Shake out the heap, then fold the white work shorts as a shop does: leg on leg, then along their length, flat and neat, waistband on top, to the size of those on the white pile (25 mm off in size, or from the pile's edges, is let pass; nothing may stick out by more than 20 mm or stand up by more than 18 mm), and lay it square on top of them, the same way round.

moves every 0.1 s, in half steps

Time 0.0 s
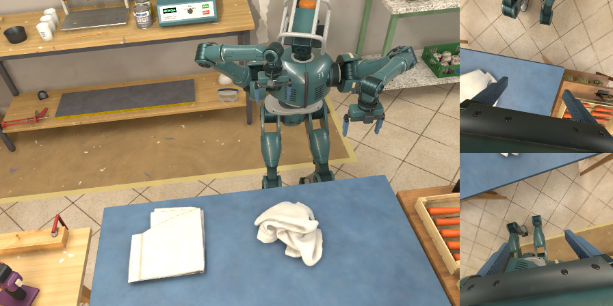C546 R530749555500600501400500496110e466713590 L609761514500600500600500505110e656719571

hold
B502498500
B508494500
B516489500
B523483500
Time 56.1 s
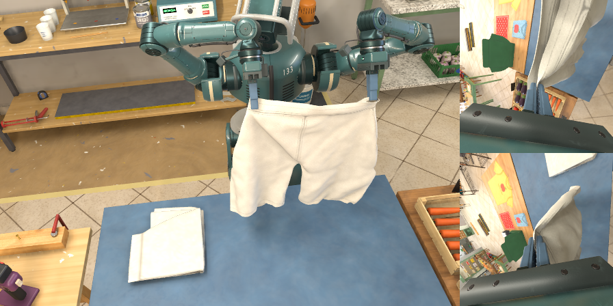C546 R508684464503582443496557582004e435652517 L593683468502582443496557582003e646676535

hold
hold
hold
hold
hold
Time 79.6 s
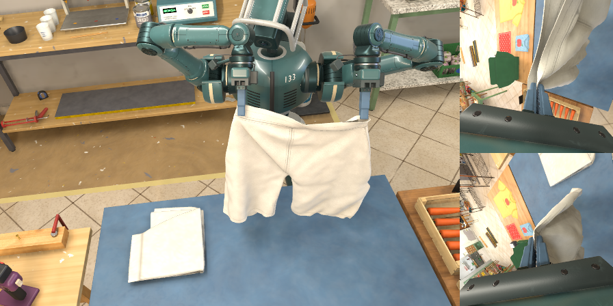C546 R498684459494582443511557581004e433652519 L581684448494581441509559580003e644675509

R479502511499514498500 L473504472493510500500
R475502513499514498500 L468502468493510500500
R472502516501516497500e485506507 L460502464492512498500
R469504518501518497500e485512498 L455502460492512498500
R470504517499520498500 L454504458492512498500
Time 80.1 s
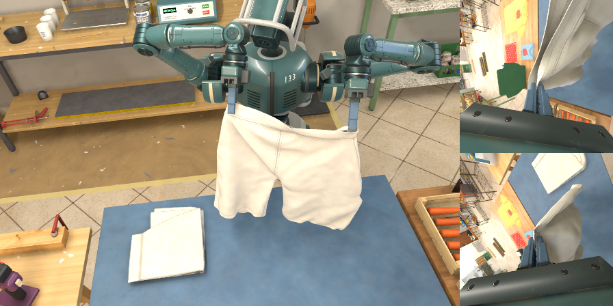C546 R490685463487582444525557578004e429654521 L571685438489577437518564575003e639673503

R472504516499520498500 L454504458490514499500
R473504517499520498500 L452504459490514499500
R473504517501520497500 L451502460490514499500
R473504517501520497500 L448502460490514499500e473492477
R476504515499520498500 L447504462490514499500
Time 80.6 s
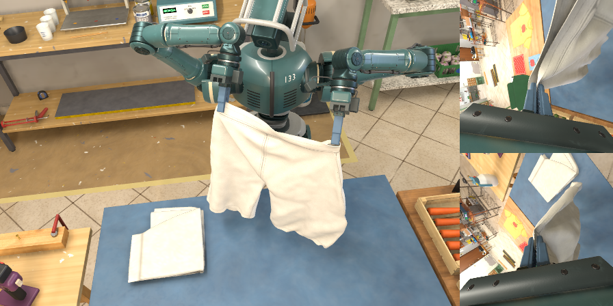C546 R483687467479582447540557572004e426654524 L557686426481571433528570566003e632672495

R479504516499520498500 L447504462490514499500
R479504516499520498500 L447504462490514499500
R480504513501520497500 L446502464490512499500
R480504513501520497500 L443502463490512499500
R481502512499518498500 L441502464490514499500
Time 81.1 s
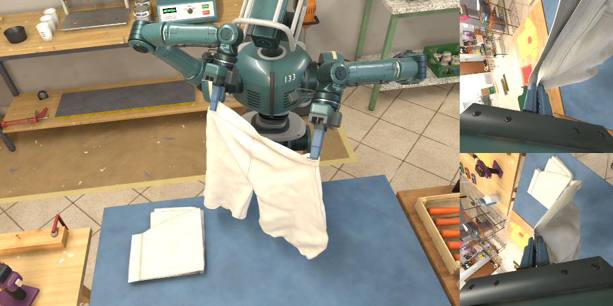C546 R478688471472582451553556564004e425654527 L543687417474566430536574557003e622672487

R481502512499520498500 L442504466490514499500
R483504511499520498500 L441502467490514499500
R485504510501520497500 L441502467492514498500e458500479
R485504510501520497500 L439504468492514498500e457500480
R487504509498518497500 L440504470490512499500
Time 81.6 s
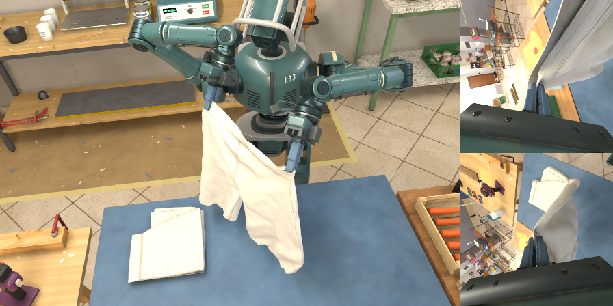C546 R473689474464583457566555551004e425654528 L525688407465561429545578544003e610672480

R485504507499518498500 L438504471490512499500
R487502506499520498500e505494508 L438502471490514499500
R489502505499520498500e507492507 L437502472490514499500
R489504505501520497500 L435504473490514499500
R491504504501520497500 L436502474490514499500
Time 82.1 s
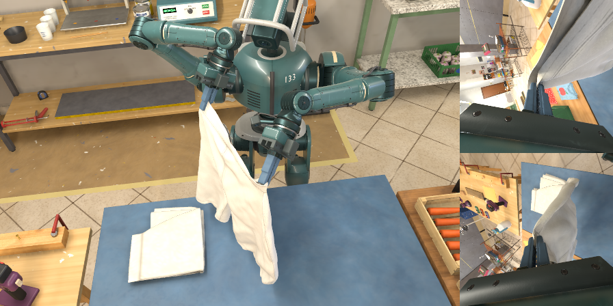C546 R470690475459584464576553537004e425653529 L508689399457555429551580532003e597675474

R489504502498520497500 L434504476490512499500
R491502501498520497500 L434502476490512499500
R491502501501520497500 L434502478490514499500
R492504498501520497500 L434502478490514499500
R492504498499518498500 L437504479490512499500
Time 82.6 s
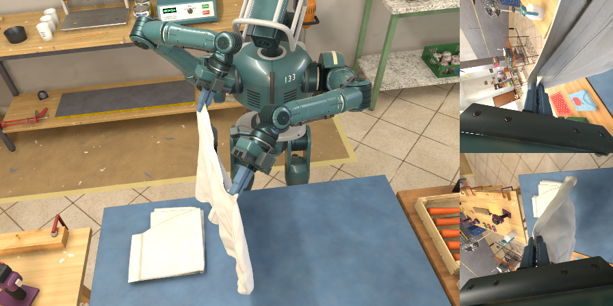C546 R467691475455585471583551522004e427652529 L490690392448550431555582518003e580680471

R493504497499516498500 L439502482490512499500
R493502497499516498500 L444502486490510499500
R495502496499514498500 L452502488493508500500
R496502498499512498500 L460502490493508500500
R497502499502508499500 L469500492496506500500
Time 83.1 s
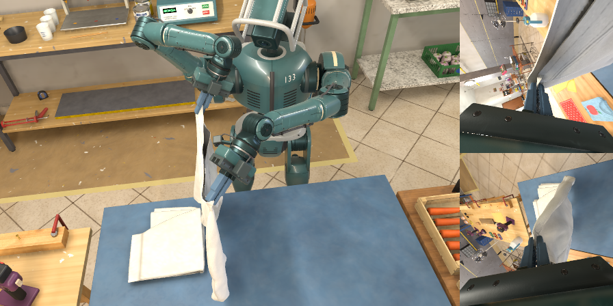C546 R466692474453585477586550510004e428652527 L476691389443546432557582508003e565685471

R499500498500506500500 L475500495496504500500
R499500498500506500500 L483498496497504499500
L491498497
R500498500 L496500498
hold
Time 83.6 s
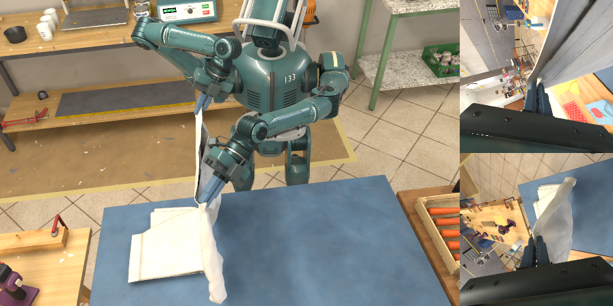C546 R465692473452585479586550508004e428652527 L472691388441546433557582506003e559687472

hold
L502498499498500501500
hold
hold
hold
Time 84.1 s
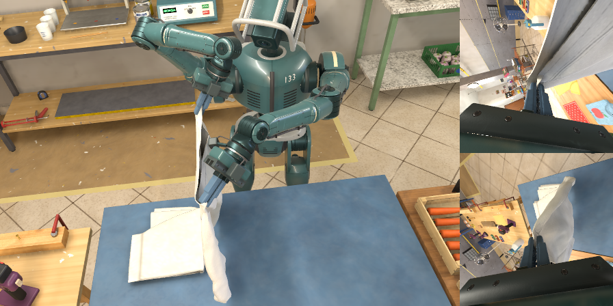C546 R465692473452585478586550508004e428652527 L473691388441545433557582505003e560687472

hold
hold
hold
L500500500
hold
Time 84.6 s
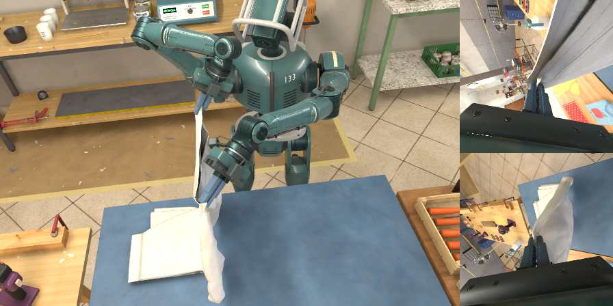C546 R465692473452585478586550508004e428652527 L473691388441545433557582505003e560687472

hold
hold
hold
hold
hold
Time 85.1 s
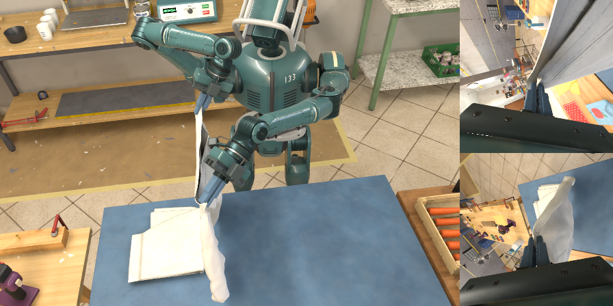C546 R465692473452585478586550508004e428652527 L473691388441545433557582505003e560687472

hold
hold
hold
hold
hold
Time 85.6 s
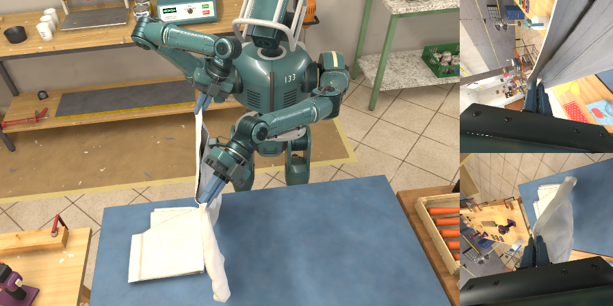C546 R465692473452585478586550508004e428652527 L473691388441545433557582505003e560687472

hold
hold
hold
hold
hold
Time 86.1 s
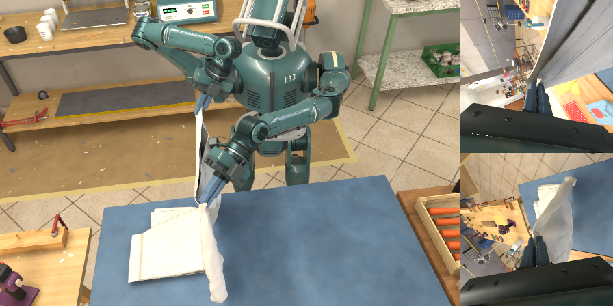C546 R465692473452585478586550508004e428652527 L473691388441545433557582505003e560687472

hold
hold
hold
hold
hold
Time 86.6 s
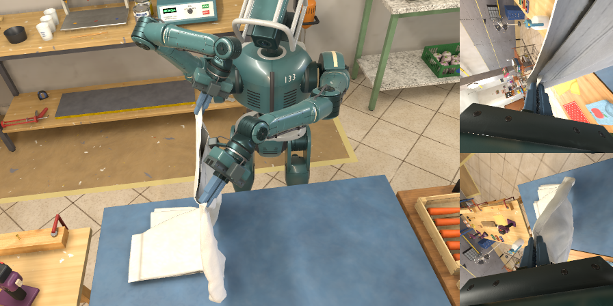C546 R465692473452585478586550508004e428652527 L473691388441545433557582505003e560687472

hold
hold
hold
hold
hold
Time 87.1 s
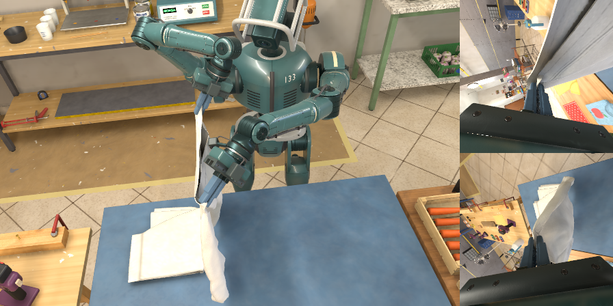C546 R465692473452585478586550508004e428652527 L473691388441545433557582505003e560687472

hold
hold
hold
hold
hold
hold
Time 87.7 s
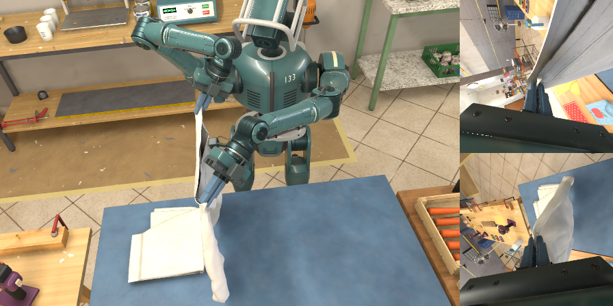C546 R465692473452585478586550508004e428652527 L473691388441545433557582505003e560687472

hold
R503504501 L503504501499500498500
R507510503e505496504 L507510500
R513516501499500498500 L512516500499500498500
R517522501 L517524501501498497500
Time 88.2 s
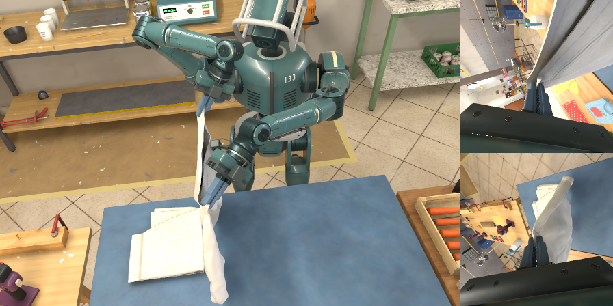C546 R467695473453585478587550508004e429651527 L474694388442546433558581505003e562687471

R523532502 L522532500500498496500
R527540504 L527540502500500496500
R531544504501500497500 L533544503500502493500
R534544504500500496500 L534544502500500493500
R535542503500500496500 L535544503500500493500
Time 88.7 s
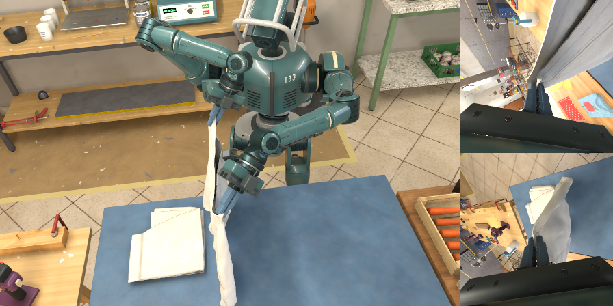C546 R475707474455586478587548508004e433651522 L482706389445549433563578505003e573689468

R538542504500500496500 L538544504500500493500
R541542505498500494500e527492483 L540544503500500493500
R540542503498498494500 L537542502500500493500
R533542503498498494500 L533542503502500492500
R527544502498498494500 L528546503502500492500
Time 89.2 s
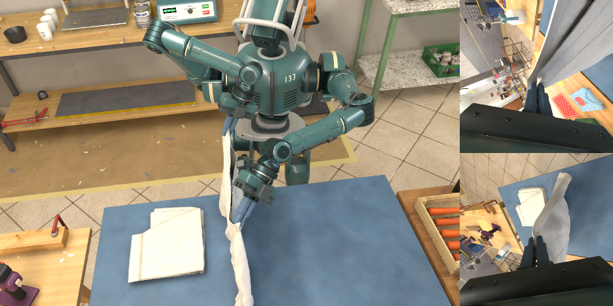C546 R485719475459588476590544508004e439650516 L492718390448554433568573506003e584691467

R520546501498498494500 L520548501500500493500
R515548502498498494500 L513548501501500494500e508508497
R510550501497500495500 L510550501501500494500
R507550500497500495500 L507550500503502493500
R507552500497498495500 L506554501503502493500
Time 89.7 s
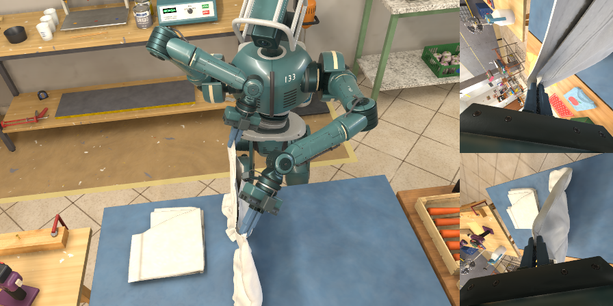C546 R488732475463589474591540508004e442652510 L496731390451558435572569506003e586694466

R507554500497498495500e511508481 L506554501503502493500
R506554501500498496500e513508482 L504554502503502493500
R506550501500498496500 L503552501503502493500
R503544501498500497500 L502546499502502496500
R500534500498500497500 L502534499502502496500
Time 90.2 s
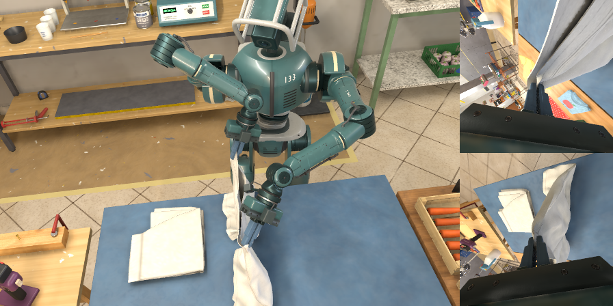C546 R489746475467590472593537508004e446655504 L497745390453562437576565507003e585700464

R501524502 L503524501
R500514500499500498500 L501514502
R500506500
L500502500
hold
hold
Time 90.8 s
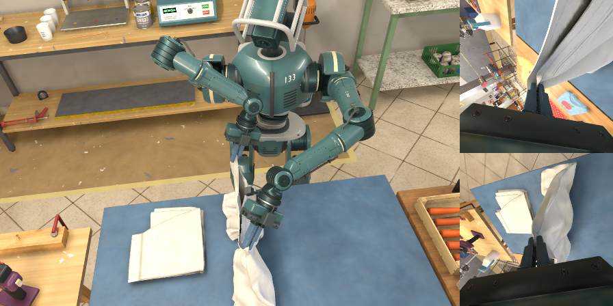C546 R489749475468590472593536508004e446656503 L497748390453563438576564507003e585702464

hold
B500502500
B499508500
B497516500
B495523500
L504498500 B494528501
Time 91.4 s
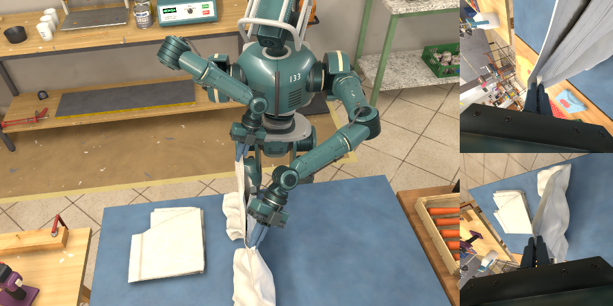C546 R495749476468590472593536508004e452656503 L503748391453563438576564507003e591702465

B494530501
B495530500
B495528500
B496523500
B497516500
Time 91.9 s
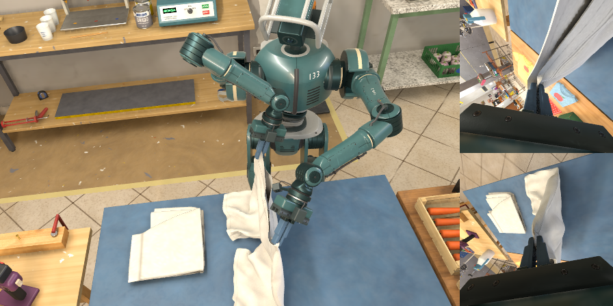C546 R512749478468590471593536508004e468656505 L519748393453562438576564507003e607702467

B499508500
hold
B500500500
B499501500
B499503500
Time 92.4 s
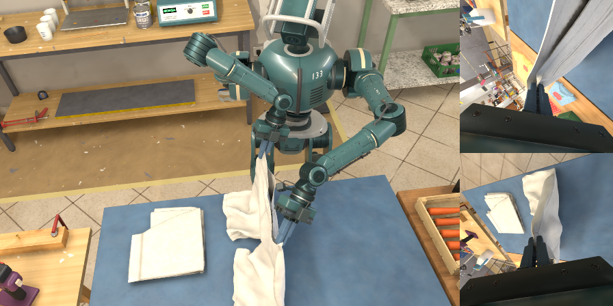C546 R513749478468590471593536508004e470656505 L521748393453563438576564507003e609702467

B499504501
B499505500
B499506500
B499506500
B499507500
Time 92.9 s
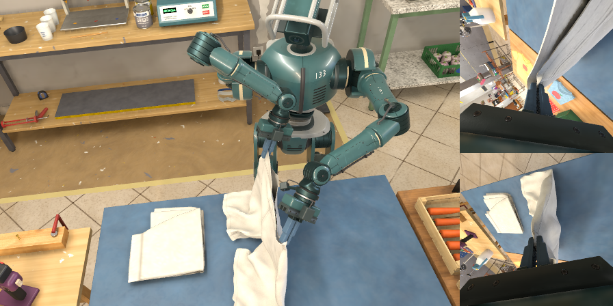C546 R517749478468590471593536508004e473656505 L524748393453563438576564507003e612702467

B499508500
B499508500
B498508500
B498509500
B498510500
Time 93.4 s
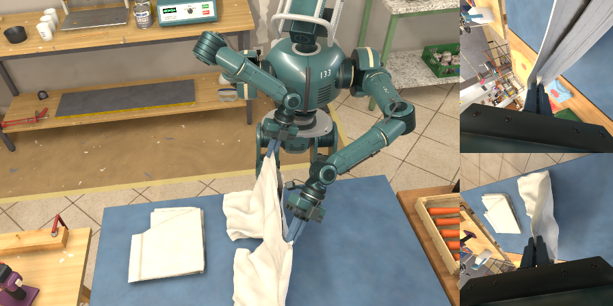C546 R521749479468590471593536508004e478656506 L528748394453563438576564507003e617702468

B498510501
B498510501
B498510500
B498510500
B498511500
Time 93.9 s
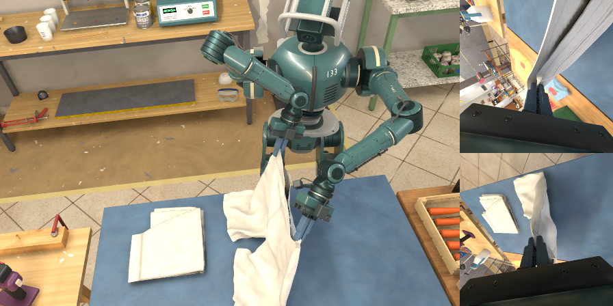C546 R527749479468590471593536508004e483656507 L534748394453563437576564507003e623702469

B498511500
B498510500
B498510500
B499510500
B499509500
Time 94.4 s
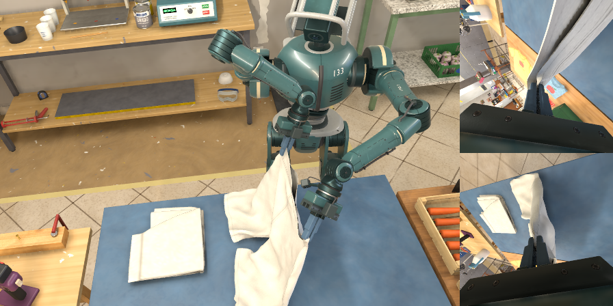C546 R532749480468590471593536508004e489656507 L540748395453563437576564507003e628702469

B498509500
B498509500
B498508500
B499507500
B499506500
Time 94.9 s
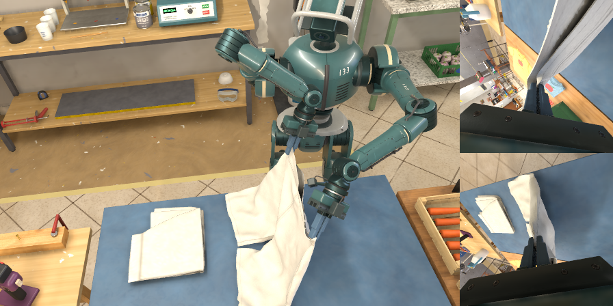C546 R537749481468590471593536508004e494656508 L545748396453563437576564507003e633702470

B499505500
B499505501
B499504501
B499503500
B500503499
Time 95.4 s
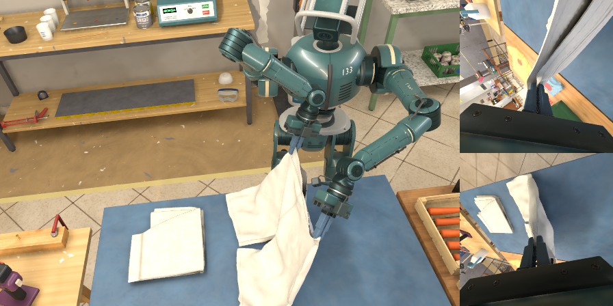C546 R540749481468590471593536508004e496656508 L548748396453563437576564507003e635702470

hold
hold
hold
hold
hold
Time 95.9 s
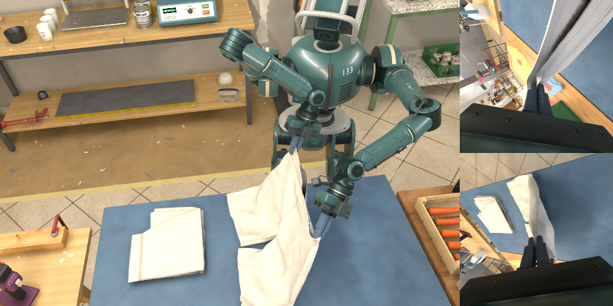C546 R540749481468590471593536508004e497656508 L548748396453563437576564507003e636702470

hold
R500500500
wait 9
R500500500
hold
hold
hold
hold
R504500502 L503502501
R508504502 L506504501500502500500
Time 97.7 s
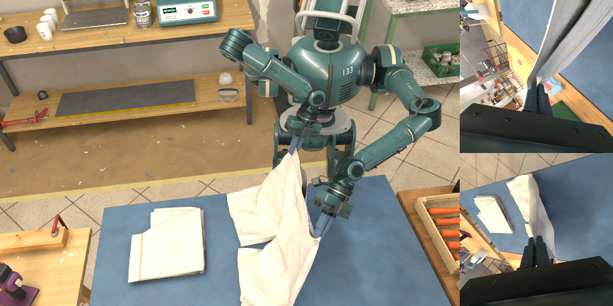C546 R540749481468590471593536508004e497656508 L548748396453563437576564507003e636702470

R514510500 L513512501502502499500
R520516501 L519518500
R527524504 L525526503
R534532504 L533530503
R540536503 L539536501502502499500
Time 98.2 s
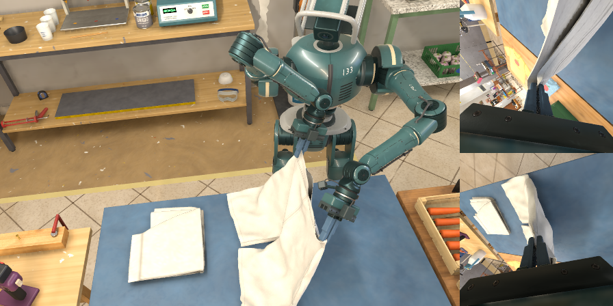C546 R545754481468590471593536508004e505658503 L553753396453563438577564507003e641704470

R543540504499498503500 L543542501502502496500
R544544505 L543546504
R545546504500500500500 L545546504501500497500
R545546504 L545546504502500496500
R544546505 L544546502502502496500
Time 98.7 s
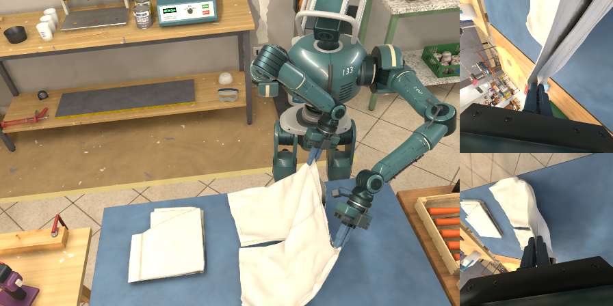C546 R558767482466590471592537508004e523665494 L566766397454566440579561507003e650709471

R544546505 L543546504
R543546504 L543546504501500497500
R541546505500500500500e543550475 L542546502502500496500
R541546505e528568466 L542548502502502496500
R543546504e520580464 L543548501502502496500
